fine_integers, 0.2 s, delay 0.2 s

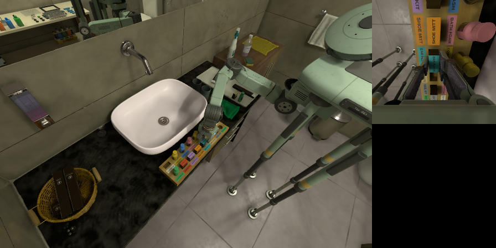R 355 468 59, 0 0 -100, 98 21 0, 22. Base. Camera 38 905 864, 46 -42 -78, -60 -80 7
35508,46834,5904,19727,24392,7,2179,0,0,0

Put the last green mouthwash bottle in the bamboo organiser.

35512,46829,5920,19739,24394,25,3779,-1,14,1
